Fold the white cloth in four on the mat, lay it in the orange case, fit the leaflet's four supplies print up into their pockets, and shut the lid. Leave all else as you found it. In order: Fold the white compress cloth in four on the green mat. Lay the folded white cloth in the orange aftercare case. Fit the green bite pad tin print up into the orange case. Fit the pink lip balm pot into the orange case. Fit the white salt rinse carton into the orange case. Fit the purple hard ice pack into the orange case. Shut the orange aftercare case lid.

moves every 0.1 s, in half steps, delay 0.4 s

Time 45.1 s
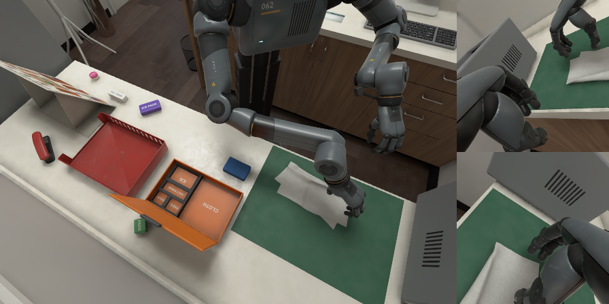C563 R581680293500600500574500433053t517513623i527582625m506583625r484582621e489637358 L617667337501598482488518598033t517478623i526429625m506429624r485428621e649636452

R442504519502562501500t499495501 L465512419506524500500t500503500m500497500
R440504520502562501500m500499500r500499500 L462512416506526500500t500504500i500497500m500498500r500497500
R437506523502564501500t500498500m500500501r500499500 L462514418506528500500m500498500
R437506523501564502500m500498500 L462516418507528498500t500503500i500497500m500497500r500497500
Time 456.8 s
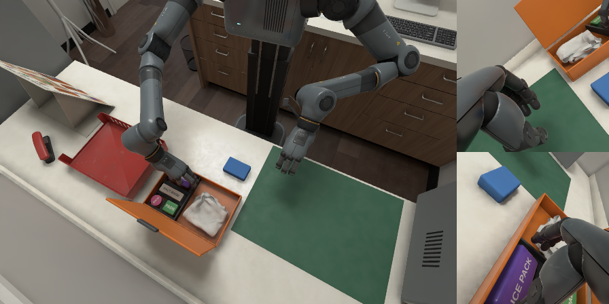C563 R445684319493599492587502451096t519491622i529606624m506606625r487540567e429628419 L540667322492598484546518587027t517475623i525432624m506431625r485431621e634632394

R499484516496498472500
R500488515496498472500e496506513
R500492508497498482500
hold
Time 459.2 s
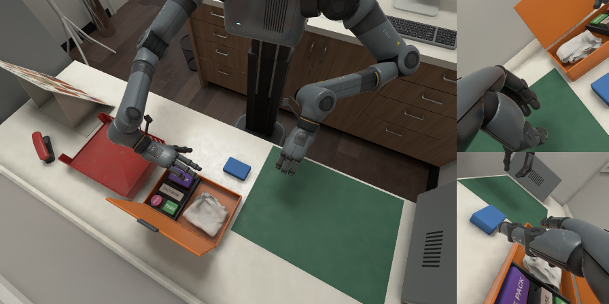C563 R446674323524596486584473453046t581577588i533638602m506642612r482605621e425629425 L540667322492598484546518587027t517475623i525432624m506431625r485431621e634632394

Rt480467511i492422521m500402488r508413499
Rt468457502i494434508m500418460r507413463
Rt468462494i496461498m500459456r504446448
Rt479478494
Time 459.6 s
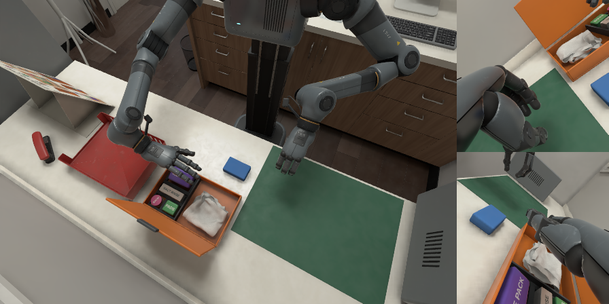C563 R446674323524596486584473453021t563596580i531628611m506639613r479635605e425629425 L540667322492598484546518587027t517475623i525432624m506431625r485431621e634632394

Rt490491495m500497492
Rt491495496i500503501m500499495r500500496
R502510501t490495497i500504501m500500496
R504526501t490497494
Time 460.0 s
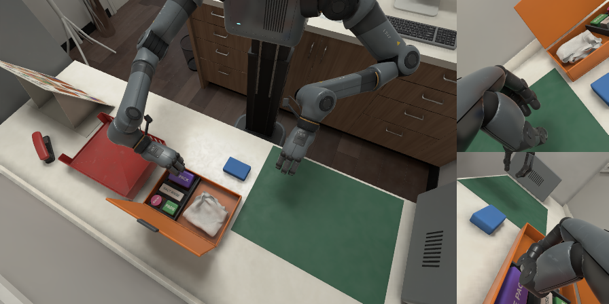C563 R446674323524596486584473453000t535552587i524548624m506545582r487541574e425629425 L540667322492598484546518587027t517475623i525432624m506431625r485431621e634632394

R506536500t490496496i501507503
R506538500t491497494i501510505
R504534501t491496496
R502526501t491497495i501508503
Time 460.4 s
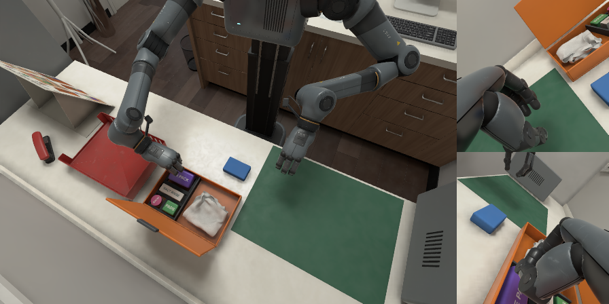C563 R446676323524596486584473453000t535548586i523537619m506544576r487540567e425630425 L540667322492598484546518587027t517475623i525432624m506431625r485431621e634632394

R501516498i500502501
R499510496t499500497
R495510494t499501498i500503501
R495512494t500501498i500502501
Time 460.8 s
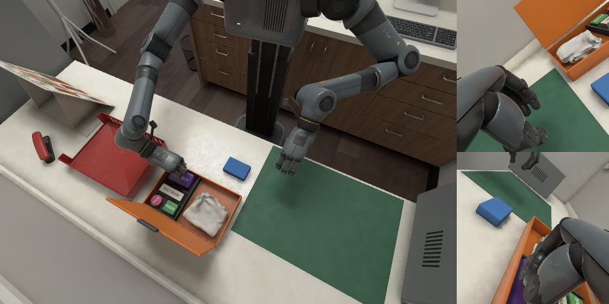C563 R447683323524596487584473453000t527543583i523547624m506544575r487540567e428632424 L540667322492598484546518587027t517475623i525432624m506431625r485431621e634632394

R495514494t500501499i500501500
R497516495t500501499
R497518497t499501499i500499500
R495520496i500498499
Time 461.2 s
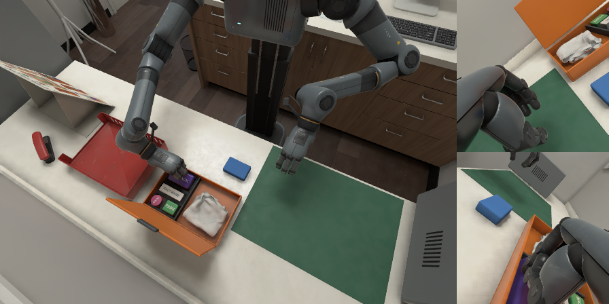C563 R447684322524596486584472453000t525542581i524548624m506544575r487540567e429632423 L540667322492598484546518587027t517475623i525432624m506431625r485431621e634632394

R493522496t499501500i500497499
Ri500498499
hold
hold
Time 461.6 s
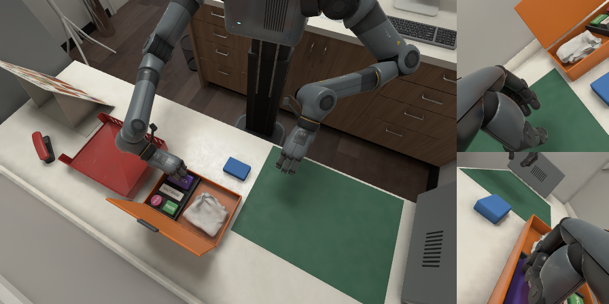C563 R447684322524596486584472453000t525543581i524548624m506544575r487540567e430632422 L540667322492598484546518587027t517475623i525432624m506431625r485431621e634632394

Ri500502501
R501490502i500502501
R502474501i500501501
R501452502
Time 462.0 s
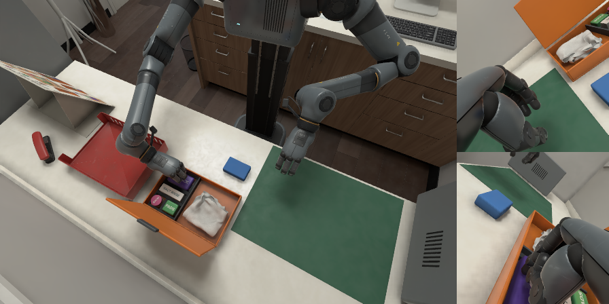C563 R446687321524596487584473453000t524544581i523546623m506544575r487540567e430632421 L540667322492598484546518587027t517475623i525432624m506431625r485431621e634632394

R502434509
R505430512
R505442512e477484514
R504462507
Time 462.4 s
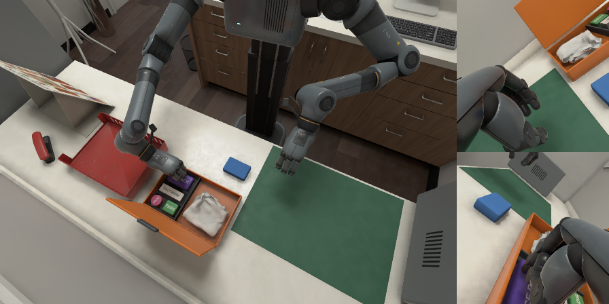C563 R446682321523596486584473453000t524544581i524548624m506544575r487540567e428631422 L540667322492598484546518587027t517475623i525432624m506431625r485431621e634632394

hold
hold
hold
hold
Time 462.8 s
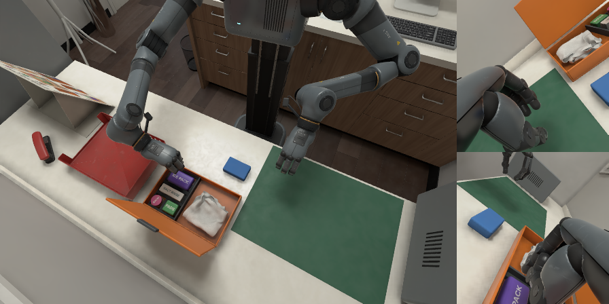C563 R447670324523596486584473453000t524544581i524548624m506544575r487540567e424629426 L540667322492598484546518587027t517475623i525432624m506431625r485431621e634632394

Rt500501502i500503501
Rt499499516i501517504m500501511
Rt496481537i503535504m500515534
Rt494453540i504545501m500537546
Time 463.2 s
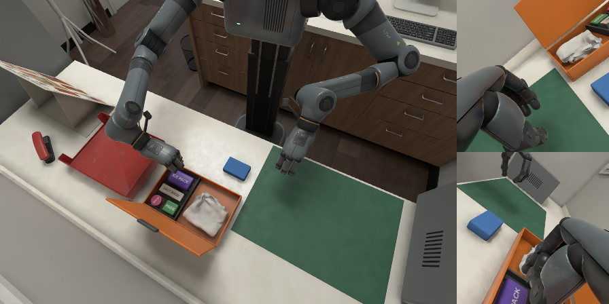C563 R447669324524596486584473453000t524544581i524548624m506544575r487540567e424628426 L540667322492598484546518587027t517475623i525432624m506431625r485431621e634632394

Rt495448526i504541497m500558537
Rt497460507m500545517
Rt499481498i502516496m500527502
Rt499492498m500512499
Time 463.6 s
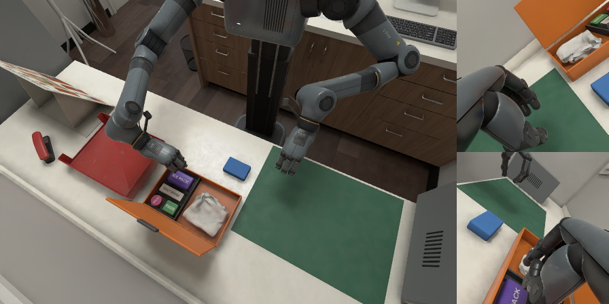C563 R447669324524596486584473453020t520529615i526576629m506556608r487540567e424628426 L540667322492598484546518587027t517475623i525432624m506431625r485431621e634632394

hold
hold
R502478486499518498500t500501500i500499500m500498500
R502454471499538498500t500505502i500497501m500495501r500500499
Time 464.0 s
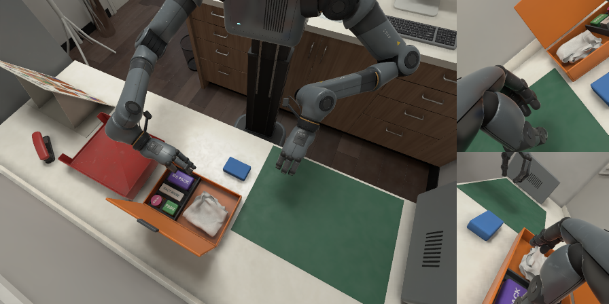C563 R447669324524596486584473453095t517489623i529602625m506601624r487540567e424628426 L540667322492598484546518587027t517475623i525432624m506431625r485431621e634632394

R502440465498552499500t500502500i500499500m500498500r500499500
R504434459498558499500t500505501i500496500m500494500r500500501
R504430457498560499500t500508501i500497500m500491500r500500501
R505428454496560499500t500511501i500496499m500488500
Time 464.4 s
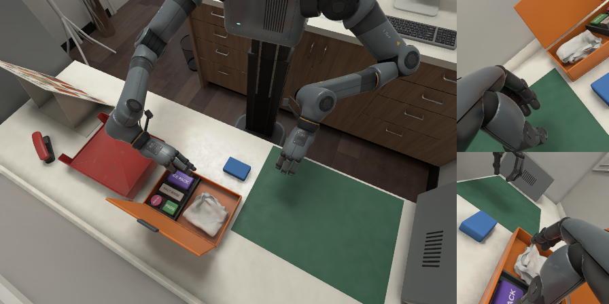C563 R447665320522596483577472442096t517489622i529601625m506604625r487540566e423628428 L540667322492598484546518587027t517475623i525432624m506431625r485431621e634632394

R505430454496562499500t500512500i500496498m500489500
R506430452496562499500t500506500m500494500
R503432447494562498500t500505500i499494499m500495500
R500438437496562501500t499506500i499490500m500495500
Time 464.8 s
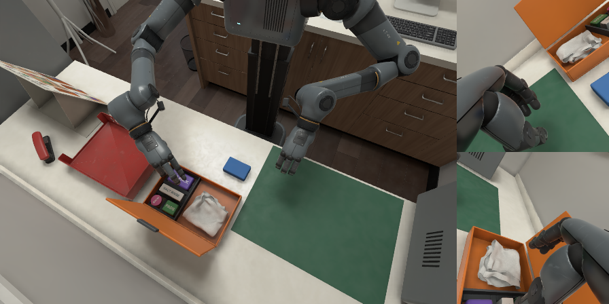C563 R447650311513596474545471415081t517497624i528595627m506595625r487540567e420627430 L540667322492598484546518587027t517475623i525432624m506431625r485431621e634632394

R493450423498560501500t499505500i500496500m500495500
R489458409498560501500t500504500i500496500m500495500
R486472400498556501500t500504500i500497500m500496500
R484484397497548503500t500502500i500499500m500499500r500500499
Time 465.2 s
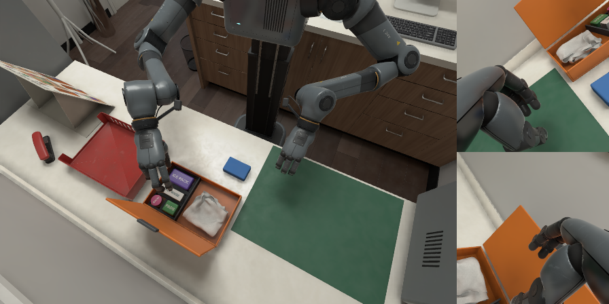C563 R447636299501595468502468405065t517506624i527587625m506587625r487540567e427627420 L540667322492598484546518587027t517475623i525432624m506431625r485431621e634632394

R486492414497538503500t500507500i500497500m500497500r500500498
R488496440497528503500t500499500i500500499m500499500r500500499
R492498471t500504500i500497500m500497500
R496498493499504502500t500499500i500499500m500501500r500500501
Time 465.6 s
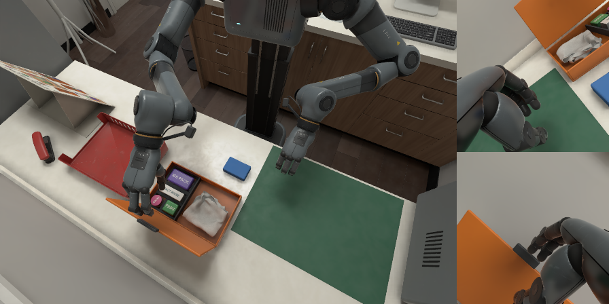C563 R444629281490595469468467411055t517510624i527583625m506582625r487540567e438621405 L540667322492598484546518587027t517475623i525432624m506431625r485431621e634632394

Rm500501500
hold
hold
hold
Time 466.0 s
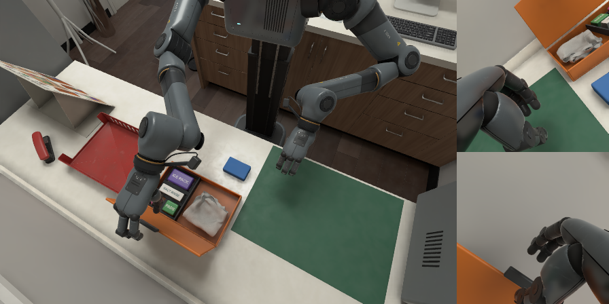C563 R442628270484594470455466418051t517513624i527581625m506580625r487540566e453610394 L540667322492598484546518587027t517475623i525432624m506431625r485431621e634632394

R501524502
R504546507
R510554522
R520546537501500498500
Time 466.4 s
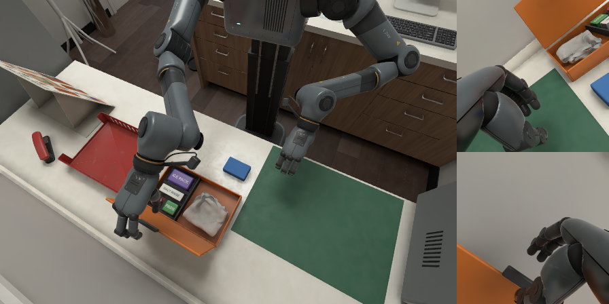C563 R442628271484594470455466418052t517513624i527580625m506581625r487540567e453610394 L540667322492598484546518587027t517475623i525432624m506431625r485431621e634632394

R533526564505500497500e463550539
R545506586507500496500e460548544
R551504596508500494500e467550547
R549512596510502495500
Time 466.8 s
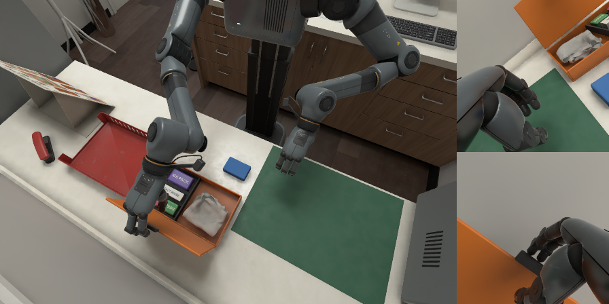C563 R444638274483594470455466418052t517513624i527581625m506581625r487540567e452615396 L540667322492598484546518587027t517475623i525432624m506431625r485431621e634632394

R548528591512500495500
R547542587512500495500
R543554579510500495500
R541564574510500493500
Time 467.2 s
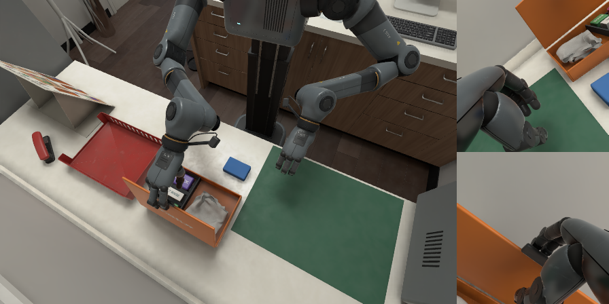C563 R454640292486596474454471416052t517513624i527581625m506581625r487540567e444627406 L540667322492598484546518587027t517475623i525432624m506431625r485431621e634632394

R535576565512500493500e500538542
R532584555512500495500
R523584542509500497500
R518576530507500496500
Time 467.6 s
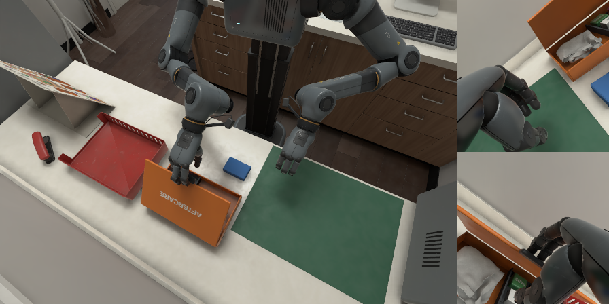C563 R464650310490598480453478415052t517513624i527581625m506581625r487540567e443638416 L540667322492598484546518587027t517475623i525432624m506431625r485431621e634632394

R513566520507500496500
R507554512505500497500
R504542507505500497500
R503534503
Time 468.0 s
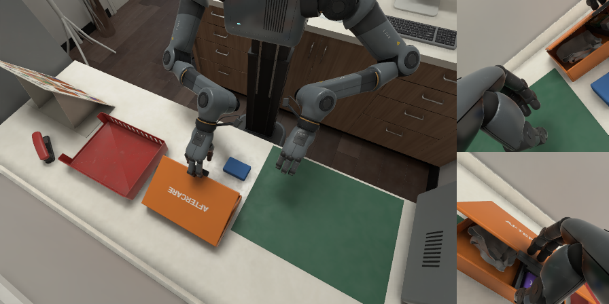C563 R470668321493599487452486413052t517513624i527581625m506581625r487540567e443646425 L540667322492598484546518587027t517475623i525432624m506431625r485431621e634632394

R502526501502500499500
R501522502
R499512502e496498501
R500504500
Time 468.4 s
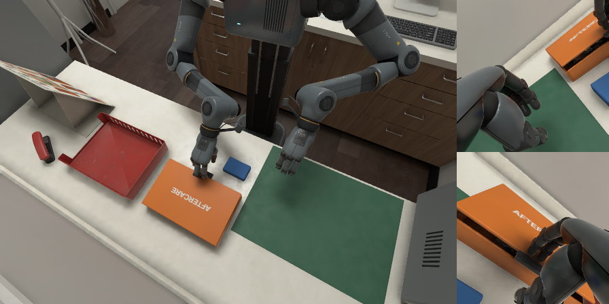C563 R471680324495600491452490413052t517513624i527581625m506581625r487540567e446650429 L540667322492598484546518587027t517475623i525432624m506431625r485431621e634632394

hold
hold
R500480500
R501456502t500497500i500503500m500502500
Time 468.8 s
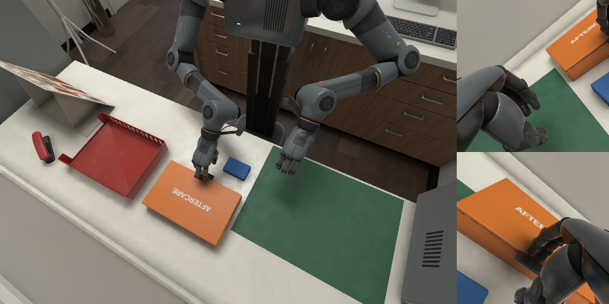C563 R471683324495600492452491413052t517513624i527581625m506581625r487540567e446650430 L540667322492598484546518587027t517475623i525432624m506431625r485431621e634632394

R505434512t500496500i500504500m500504500
R510422524t500497500i500503500m500502500
R518418537t500493500i501506500m500506500e493492494
R522422544t500498500i500502500m500502500
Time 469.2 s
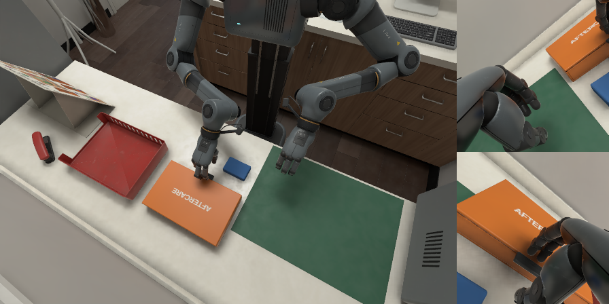C563 R472680324495600492452491413052t517513624i527581625m506581625r487540567e445650429 L540667322492598484546518587027t517475623i525432624m506431625r485431621e634632394

R520438539t500493500i501507500m500507500
R514454529t500491500i501510500m500510500
R508476515t500491500i501509500
R503492505
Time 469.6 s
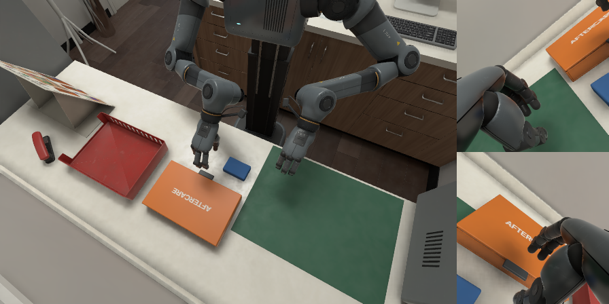C563 R475664330496600492452491413062t517507624i527586625m506586625r487540567e444648428 L540667322492598484546518587027t517475623i525432624m506431625r485431621e634632394

hold
hold
hold
hold
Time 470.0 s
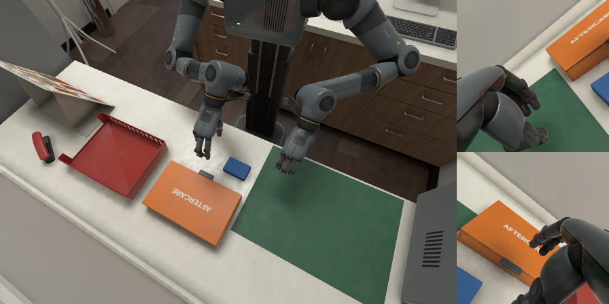C563 R478656335496600492452491413081t516498624i528596625m506596625r487540567e444648428 L540667322492598484546518587027t517475623i525432624m506431625r485431621e634632394

hold
hold
hold
hold
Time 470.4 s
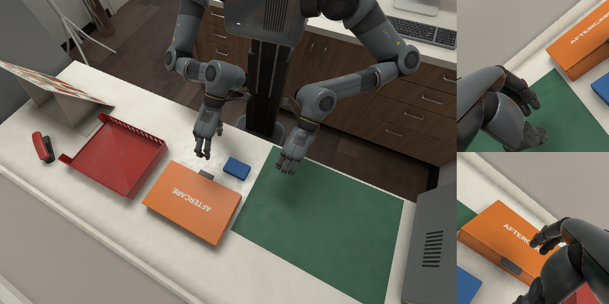C563 R478656335495600492452491413083t516497624i528596625m506597625r487540567e445648427 L540667322492598484546518587027t517475623i525432624m506431625r485431621e634632394

hold
hold
hold
hold
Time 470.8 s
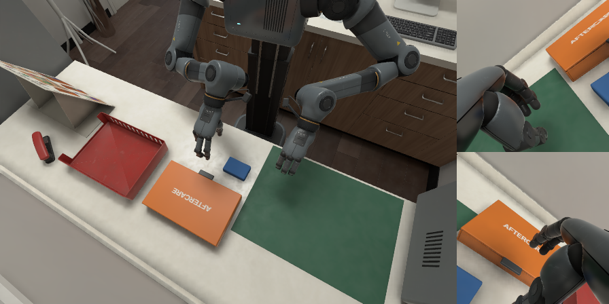C563 R478656335495600492452491413083t516497624i528596625m506597625r487540567e445648427 L540667322492598484546518587027t517475623i525432624m506431625r485431621e634632394

done
